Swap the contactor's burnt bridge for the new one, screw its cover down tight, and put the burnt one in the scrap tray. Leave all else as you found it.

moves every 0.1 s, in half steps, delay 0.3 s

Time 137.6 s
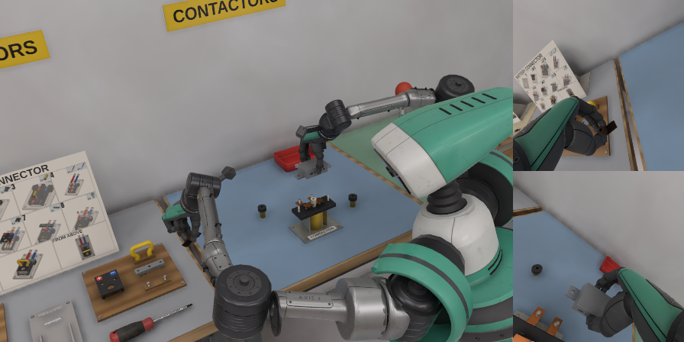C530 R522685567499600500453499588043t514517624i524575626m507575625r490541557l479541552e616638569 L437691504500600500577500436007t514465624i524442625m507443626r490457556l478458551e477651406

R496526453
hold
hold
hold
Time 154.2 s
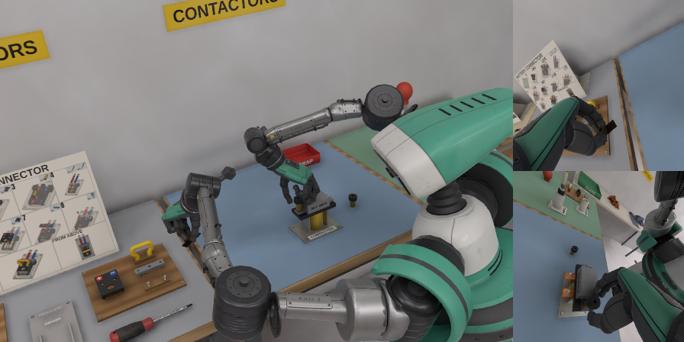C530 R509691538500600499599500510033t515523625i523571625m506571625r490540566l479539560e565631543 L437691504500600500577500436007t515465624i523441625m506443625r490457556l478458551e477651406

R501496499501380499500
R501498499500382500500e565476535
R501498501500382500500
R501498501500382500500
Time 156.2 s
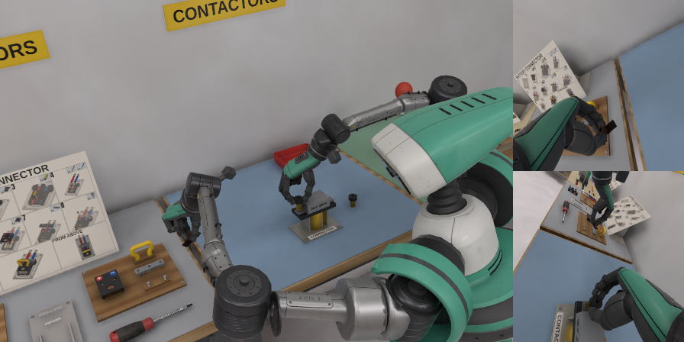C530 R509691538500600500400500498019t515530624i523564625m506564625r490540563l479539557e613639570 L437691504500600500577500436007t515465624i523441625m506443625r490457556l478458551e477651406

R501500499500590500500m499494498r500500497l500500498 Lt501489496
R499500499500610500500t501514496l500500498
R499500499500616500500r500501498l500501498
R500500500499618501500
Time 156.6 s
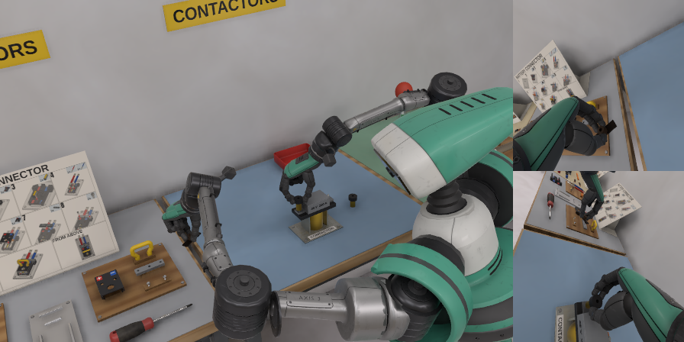C530 R510691538500600500402500521018t514531624i524563625m507564625r491540560l479539554e612637569 L437691504500600500577500436007t515465624i523441625m506443625r490457556l478458551e477651406

R500500500499618501500
R500500500500618500500t502513496m500493498r499501499l500501499
R501500499499618499500e408474434
R501500499499616499500
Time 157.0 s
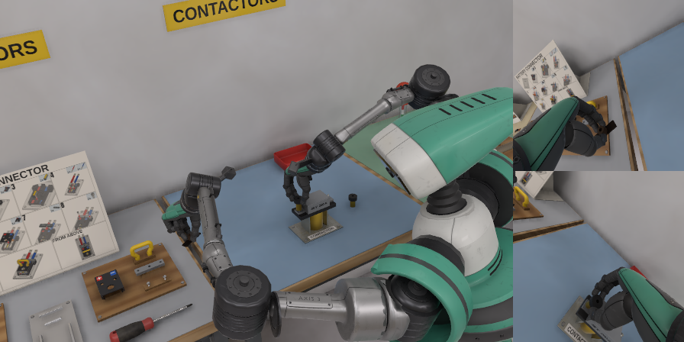C530 R509691538500600500446500584018t514531624i524564625m506564625r491541558l479540552e598628562 L437691504500600500577500436007t515465624i523441625m506443625r490457556l478458551e477651406

R501500499500616500500r500501499l500501499
R501502499500616500500e433516460
R504502499500616500500
R504500499499616499500
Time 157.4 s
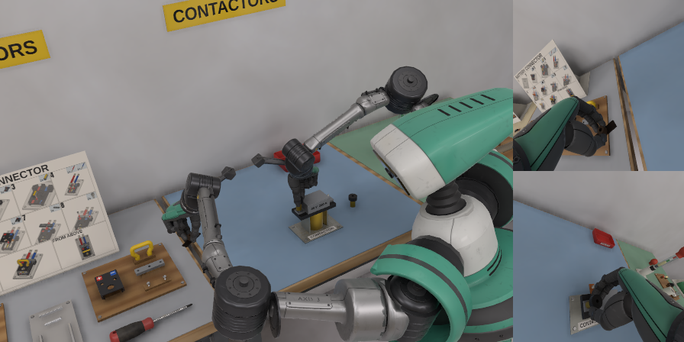C530 R509691538500600500524500597018t515531624i524564625m506564625r490542557l478541551e579623550 L437691504500600500577500436007t515465624i523441625m506443625r490457556l478458551e477652406

R504502499499616499500e463532488
R503502500497616500500e475522491
R504500499499616501500
R504500499499616501500t499514496i499493498m500496498r500501500
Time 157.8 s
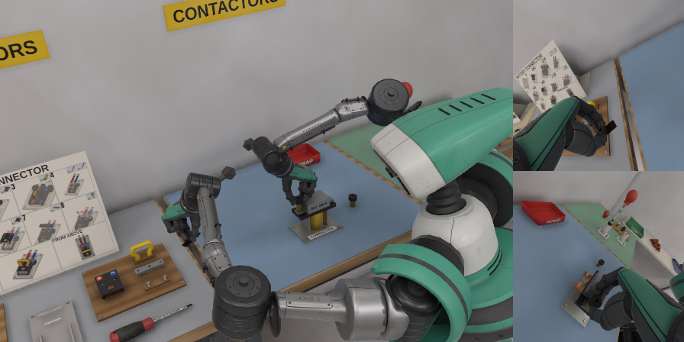C530 R509691538500600500587500550018t516531624i524564625m506563625r490542556l478542551e567627544 L437691504500600500577500436007t515465624i523441625m506443625r490457556l478458551e477651406

R504500499499616501500
R504500499499616501500
R503500497499618501500
R503500497499618501500
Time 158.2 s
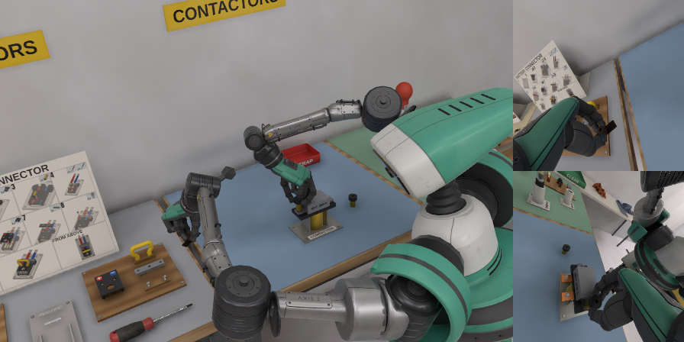C530 R509691538500600501596500473018t515529624i524563625m506562625r490543556l478542551e564632544 L437691504500600500577500436007t515465624i523441625m506443625r490457556l478458551e477651406

R503500497499618501500e581498560
R503498497499618501500t502515496i499496499m500497499e600500562
R501498499499618504500e610502558
R501498499500618503500e614502548
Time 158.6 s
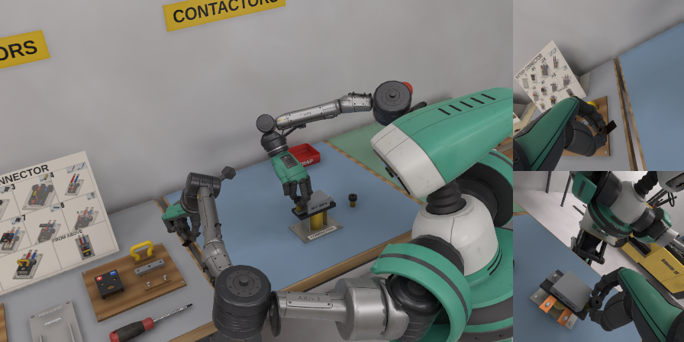C530 R509691538501600501547501412018t513529624i524562625m506562624r490543556l478542551e573633552 L437691505500600500577500436007t515465624i523441625m506443625r490457556l478458551e477651406

R501498499500618503500t504516496e610506538
R501498499500616503500e607510530
R501498499500608506500t503510498i499497499m500497499e589498514
R500498497500580506500t500502500i500499500m500499500e562492504
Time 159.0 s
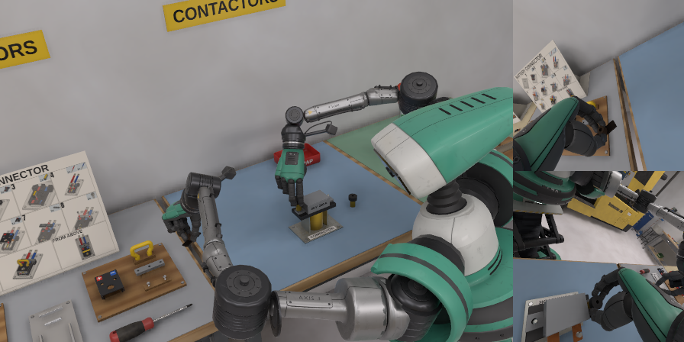C530 R509691538502600501468501405018t513530624i524562625m506563625r490543556l478542551e592633563 L437691504500600500577500436007t515465624i523441625m506443625r490457556l478458551e477651406

R501498496500548506500t499498500i500499500m500500499
R500498497500520503500t500498500i500501500m500501500e516502502
Rt501498500i500502500m500502500
Rt501498500i500503500m500502500
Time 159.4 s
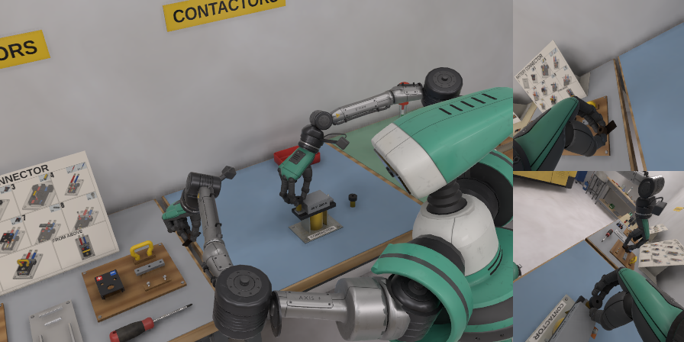C530 R509691538501600500418501443020t512529625i524563625m506564625r490543556l478542551e608632566 L437690504500600500577500436007t515465624i523441625m506443625r490457556l478458551e477651406

Rt501495500i500505500m500504500r500499502l500499501
Rt502496500m500504500r500500504l501497503
Rt502498500i500503500r500499504l500499504
Rl501498504
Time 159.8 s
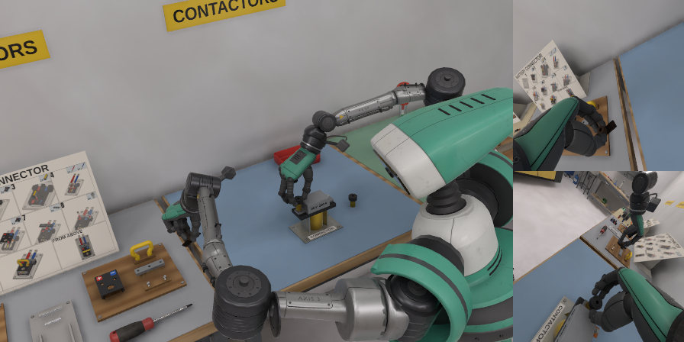C530 R509691538500600500415500448025t513526625i524566625m506567625r490543556l478542551e610632567 L437691504500600500577500436007t515465624i523441625m506443625r490457556l478458551e477651406

R501500501501468499500i500501500r500497504l501499505
R501498501501424499500r500498504
R500498500500392500500r500499505l500500503
R499496499500382500500r500500502
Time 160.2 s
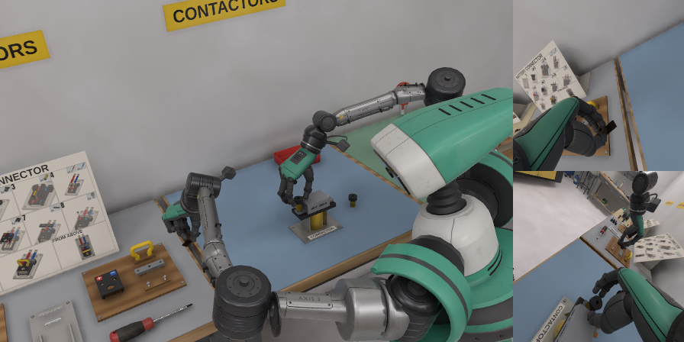C530 R509691538500600500415500447032t515523625i524570625m506570625r490542561l479539555e610632567 L437691504500600500577500436007t515465624i523441625m506443625r490457556l478458551e477651406

R500496497500380500500r500500502l500500501
R500498497499380499500e390514467
R500500497499380499500
R499500499501380499500
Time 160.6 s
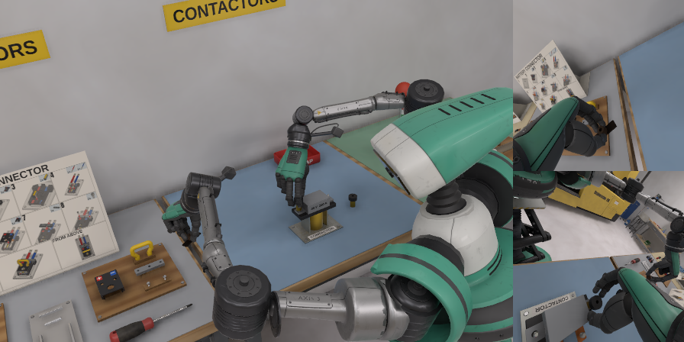C530 R509691538500600501472501404032t515523625i524570625m506570625r490540565l479539559e598640568 L437691504500600500577500436007t515465624i523441625m506443625r490457556l478458551e477651406

R499500499503382500500
R500500497503388500500e426490444
R500500497501388499500e443448427 Le500500500
R501498499504384499500e459418415 Lt501490497
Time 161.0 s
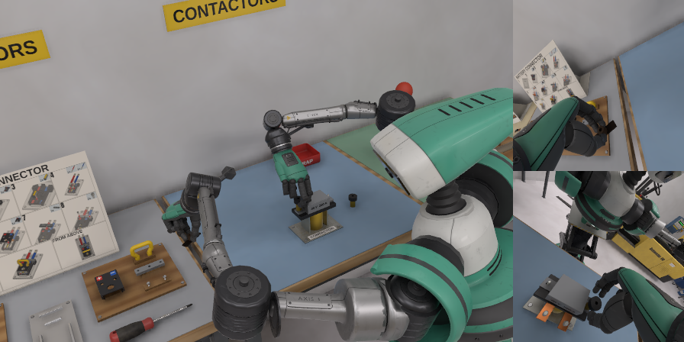C530 R509691538500600500542500409032t515523625i524570625m506570625r490540566l479539559e577643561 L437691504500600500577500436007t515465624i523441625m506443625r490457556l478458551e477651406

R501498499504382499500e473426423
R501498501503382500500
R500498503503380500500e510462479
R501498501501380501500
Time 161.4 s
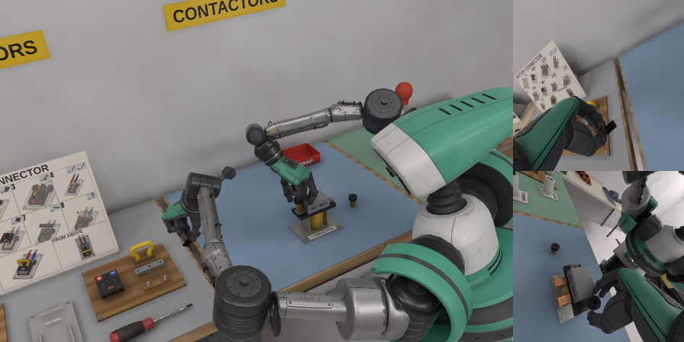C530 R509691538500600499597500475032t515523625i524570625m506570625r490540566l479539559e565636548 L437691504500600500577500436007t514465624i523441625m506443625r490457556l478458551e477652406

R500496500503380500500
R500496500503382500500e546466516
R500498500503382500500
R501498499500382500500
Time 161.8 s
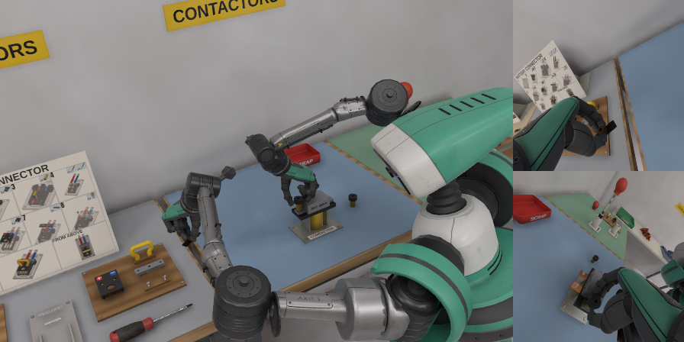C530 R509691538500600500584500554032t515523625i524570625m506570625r490540566l479539559e566627542 L437691504500600500577500436007t514465624i523441625m506443625r490457556l478458551e477651406

R503498500500382500500e577488545
R501498501500382500500
R501498501501382499500
R500498500501382499500e597528562
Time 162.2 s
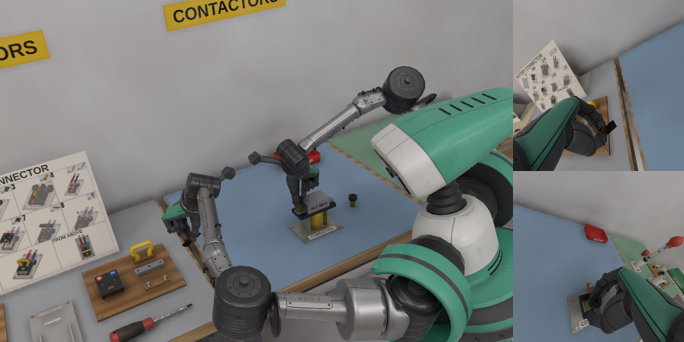C530 R509691538500600500517500599032t515523625i524570625m506570625r490540566l479539559e577622547 L437691504500600500577500436007t514465624i523441625m506443625r490457556l478458551e477651406

R501498501500382500500
R501500501500382500500e595552555
R503502503500384500500t500506500i500496500m500495500
R501502501500390500500
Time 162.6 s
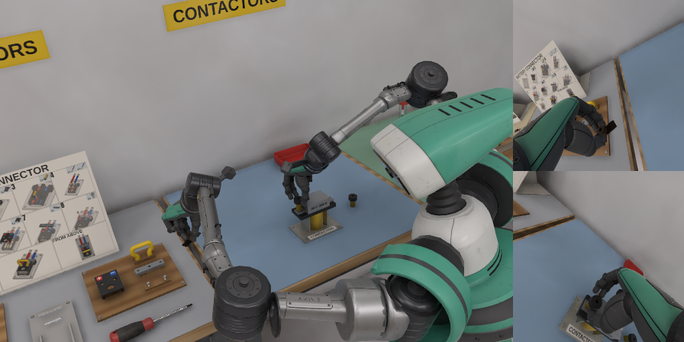C530 R509691538501600500439500580032t515523625i524570625m506570625r490540566l479539559e595624558 L437691504500600500577500436007t514465624i523441625m506443625r490457556l478458551e477652406

R500502503499408501500t500506500i500496500m500495500
R499502504499446501500t500505500i500495500m501500500
R500502503499478501500t500500499
R500500500t500503499i499500500m500499500
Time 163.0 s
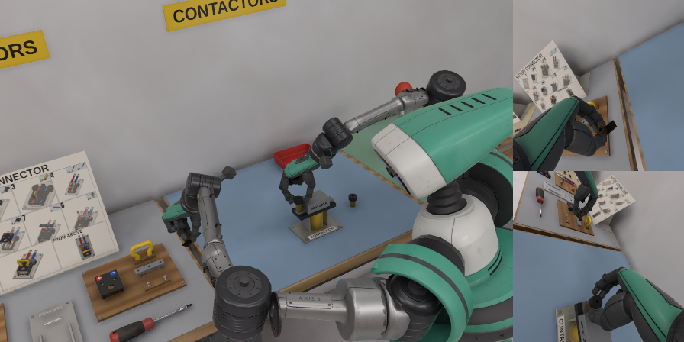C530 R510691538501600501401500514023t515528625i524567625m506567625r490540566l479539559e610635568 L437691504500600500577500436007t514465624i523441625m506443625r490457556l478458551e477652406

Rt500508498i499498499m499495499r500500498l500500499
R500500500499502499500t501510498i499497499r500500497l501500497
R500500500499530499500t501509498r500500497e493476490
R500500500499570499500t501509498r500500497l501501497e476470487
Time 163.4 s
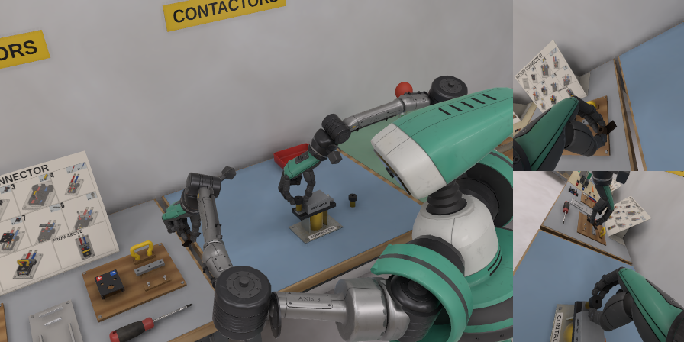C530 R509691538499600501400500497022t515529624i524565625m506566625r490540566l479539559e613640570 L437691504500600500577500436007t514465624i523441625m506443625r490457556l478458551e477652406

R501500499500600500500t501510497i499496499m500496498r500500497
R499500499500612500500t501511497m500495498r500500497l500500498
R499500499500616500500t501512497i499494499m500494498r500500497l500500498
R499500499500618500500t501513496i499494498m500493497r500500497l500500498
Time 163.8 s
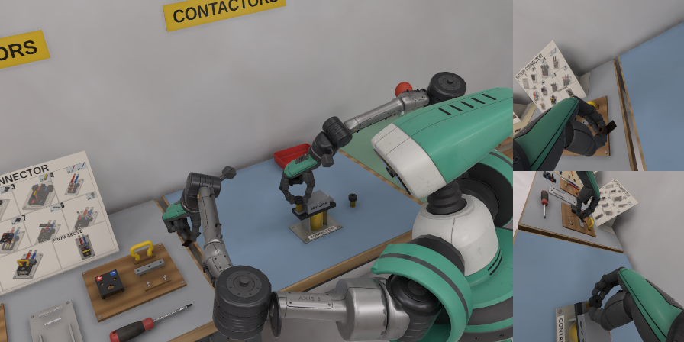C530 R510691538501600500404501527020t515530624i524564625m506565625r490540562l479539556e611636568 L437691504500600500577500436007t514465624i523441625m506443625r490457556l478458551e477652406

R500500500500618500500i499494498l500501498
R501502499500618500500r500501498l500501498e403470438
R501500499500616500500m500494498e412474432
R501500499500616500500
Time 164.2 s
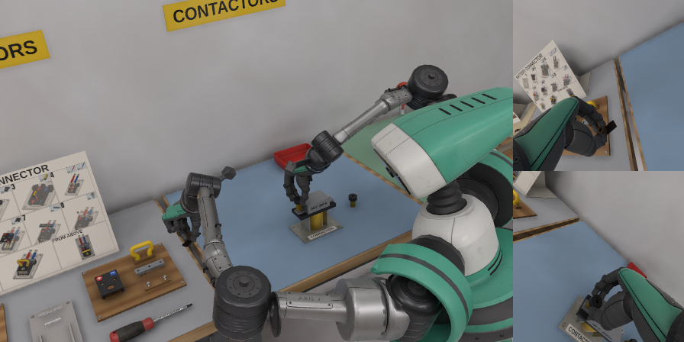C530 R509691538500600500452500587019t515531624i524564625m506565625r491540559l479540553e596628561 L437691504500600500577500436007t514465624i523441625m506443625r490457556l478458551e477651406

R501502499499616499500t500513496r499501499l500501499
R503502500499616499500e434518461
R503502500499616499500
R504500499500616500500i499493498r500502499
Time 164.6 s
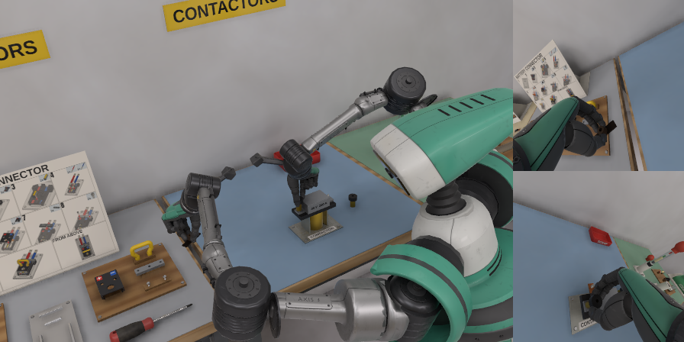C530 R509691538500600500530500595019t516531624i524565625m506565625r491541557l479541552e578623549 L437691504500600500577500436007t514465624i523441625m506443625r490457556l478458551e477652406

R504502499500616500500e469530491
R503502500500616500500e479524495
R503500500499616501500
R503500500499616501500
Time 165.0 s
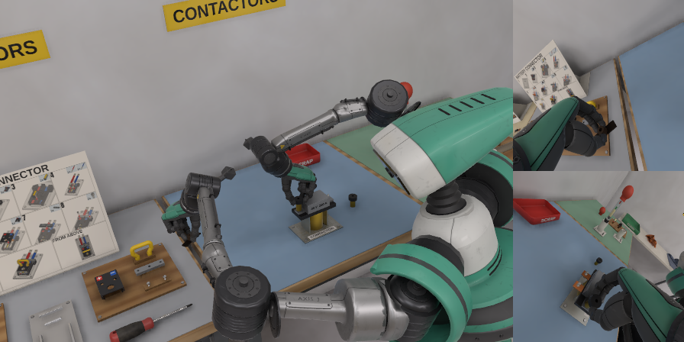C530 R509691538500600500589500545018t515530624i524565625m506563624r490542556l478542551e567628543 L437691504500600500577500436007t514465624i523441625m506443625r490457556l478458551e477652406

R504500501499618501500
R506500500499618501500m500498499e540500542
R504500499499618501500
R504500499499618501500e574492556
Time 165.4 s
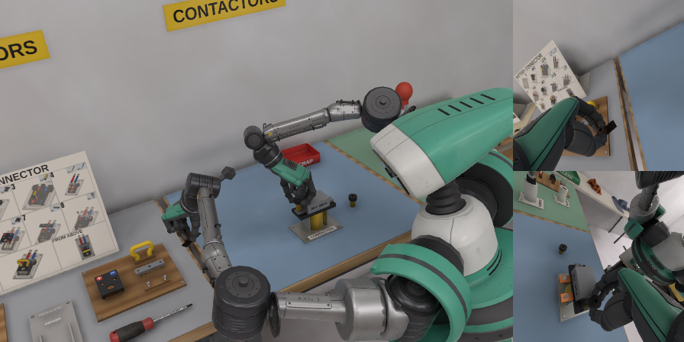C530 R509691538500600501597500477018t514530624i524564625m506562624r490543556l478542551e564633544 L437691504500600500577500436007t514465624i523441625m506443625r490457556l478458551e477652406

R504498499499618501500e591504568
R504498499499618504500t505515497i499496499
R504498499499616504500e611504557 Li499508497
R504498499500616503500t507515496e613506547
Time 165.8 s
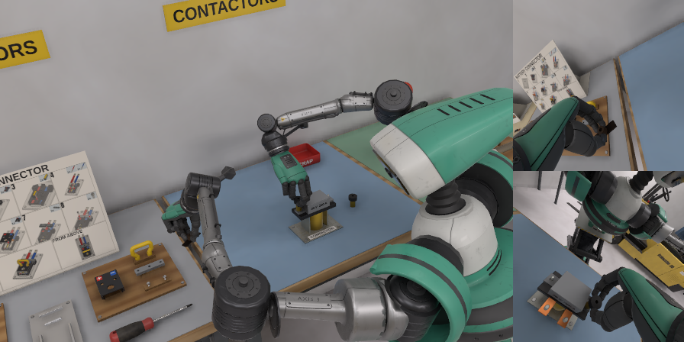C530 R509691538501600501541500409018t512529624i524562625m506562624r490543556l478542551e574632553 L437691504500600500577500436007t514465624i523441625m506443625r490457556l478458551e477652406

R504498499500618503500e610512538
R503498497500618503500e603508525
R503498497499600504500t503507498i499497499m500498499
R501498496500570506500t499499500i500499500m500499500e552492502
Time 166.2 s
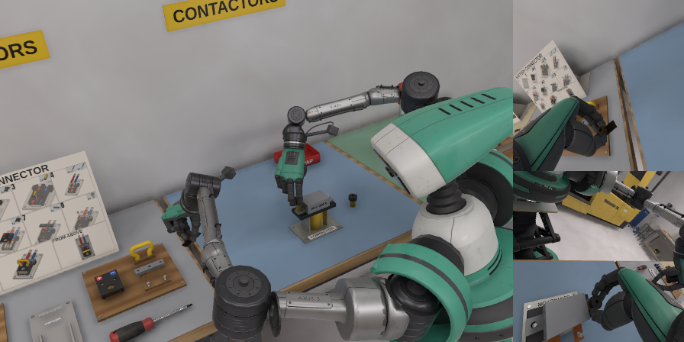C530 R509692539502600501463501407018t512530624i524563625m506563624r490543556l478542551e594633564 L437691504500600500577500436007t514465624i523442625m506443625r490457556l478458551e477651406

R501498496501540504500t499498500i500500499m500501500
Rt500498500i500501500m500501500
Rt500498500i500502500m500502500
Rt500498500i500503500m500502500
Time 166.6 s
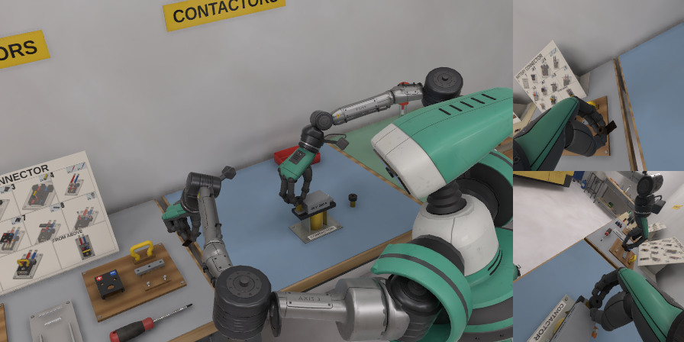C530 R509691538501600500417501445020t512529624i524564625m506564625r490543556l478542551e609632566 L437691504500600500577500436007t514465624i523442625m506443625r490457556l478458551e477652406

Rt501495500i500504500m500505500r500499504l500499503
Rt502496500i500504500m500504500
R501498499500492500500t503497500r500497504l501498506
R500498500500454500500r500499505
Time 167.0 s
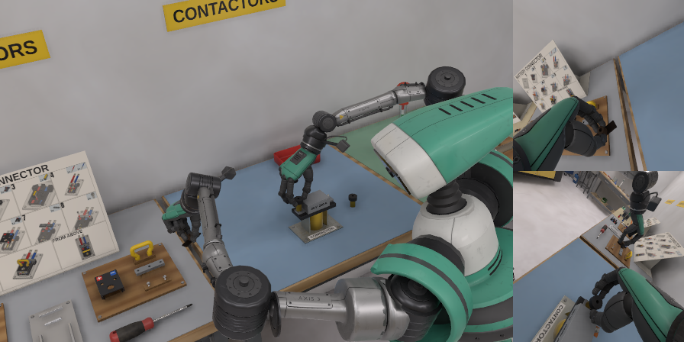C530 R509692538501600500415500448025t511527624i524567625m506567625r490543556l478542551e610632566 L437691504500600500577500436007t514465624i523442625m506443625r490457556l478458551e477652406

R500498500500412500500r500499505l500500503
R499498501500388500500t501500500r500500504l500500502
R499496499500382500500i500500501m500500501l500500502
R500496497500380500500
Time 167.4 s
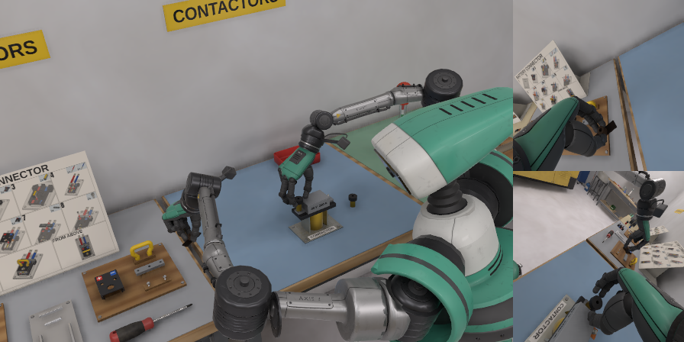C530 R510691538500600500426501432032t514523624i524570625m506570625r490540563l479539557e609634567 L437690504500600500577500436007t514465624i523442625m506443625r490457556l478458551e477651406

R501498496500380500500r500500501
R501500499501380499500
R500502500501380499500e402508448
R500500500501384499500
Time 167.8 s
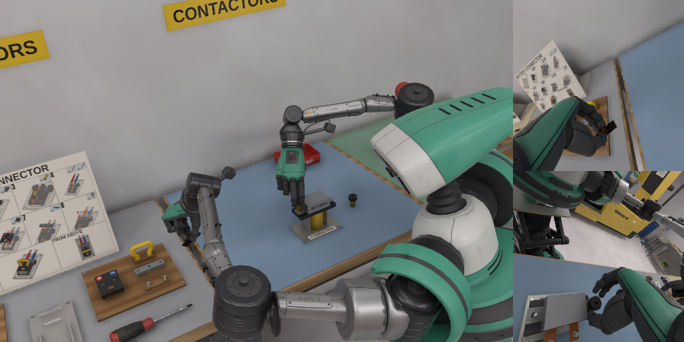C530 R509691538499600500498500400032t515523624i524570626m506571626r490540565l478539559e591641567 L437691504500600500577500436007t514465624i523442625m506443625r490457556l478458551e477651406

R500500497503388497500e432476438
R500500497504386499500e447434420
R500498497504384499500e462418415
R501496501503382500500e481430432
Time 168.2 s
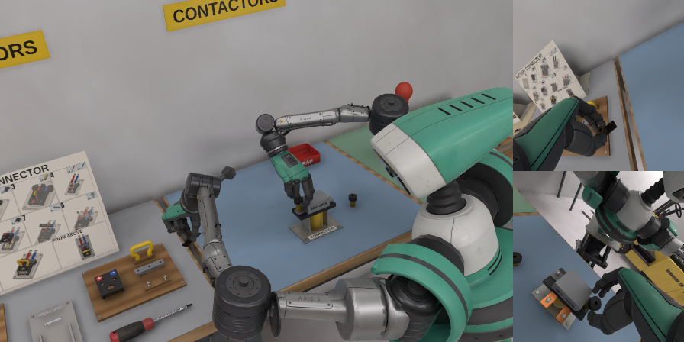C530 R509691538499600499564500423032t515523624i524570626m506570626r490540566l478539559e572644558 L437691504500600500577500436007t514465624i523442625m506443625r490457556l478458551e477651406

R501498501503380500500
R500498503503380500500
R500498500503380500500e527466499
R500498500501382501500
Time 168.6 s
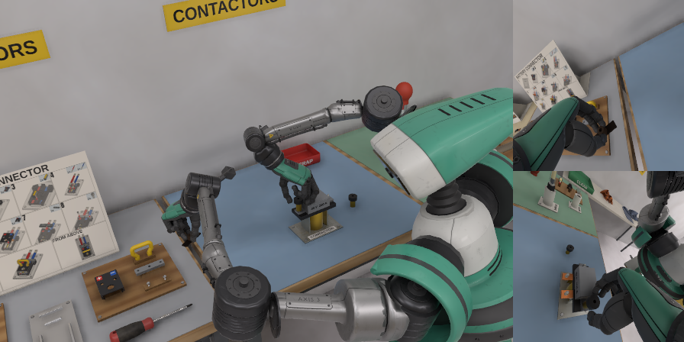C530 R509691538500600499600500502032t515523624i524570626m506570626r490540566l478539559e564632544 L437691504500600500577500436007t514465624i523442625m506443625r490457556l478458551e477652406

R501498499501382501500
R501498501500382500500e560472530
R501498501501382499500
R501496501501382499500
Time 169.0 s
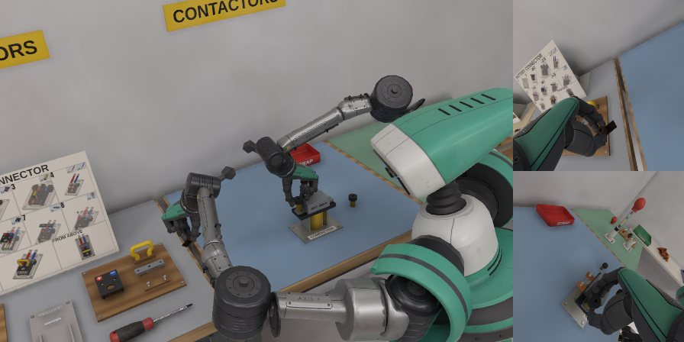C530 R509691538500600500567500575032t515523624i524570626m506570626r490540566l478539559e569625543 L437691504500600500577500436007t514465624i523442625m506443625r490457556l478458551e477652406

R501498499501382501500e587504555
R500498500501382501500
R501500501500382500500
R501498501500382500500e598548558
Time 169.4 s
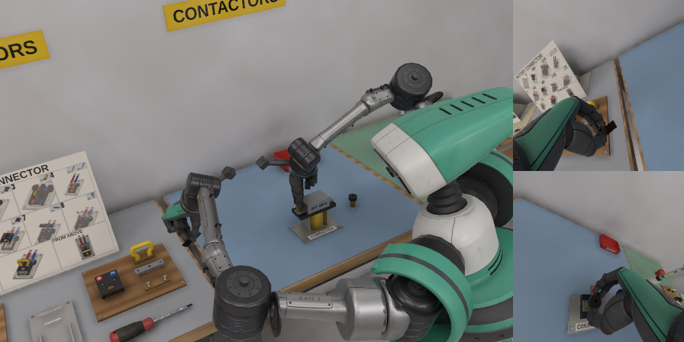C530 R509691538501600500491500600032t515523624i524570626m506570626r490540566l478539559e582621550 L437691504500600500577500436007t514465624i523442625m506443625r490457556l478458551e477651406

R501500501500382500500t500501501i500497500m500498500
R501502501500386500500t500507501i500494500m500494500
R501502504500392500500t500505500i500493500e555558533
R500502503499418501500t500507500i500494500m500494500
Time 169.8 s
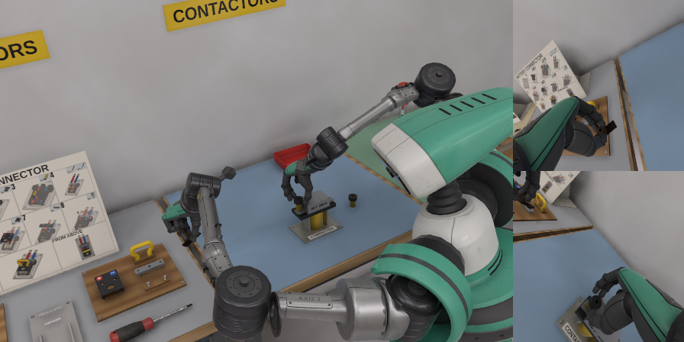C530 R509691538500600500421500561032t515523624i524570626m506570626r490540566l478539559e601627562 L437691504500600500577500436007t514465624i523442625m506443625r490457556l478458551e477652406

R500500503499456501500t500503499i499498499m500498499
Rt500508498i499496498m500497498r500500498l501500499
Rt501513496i499495498m500495497r500500497l501500497
Rt501514496i499493498m500494498r500500497
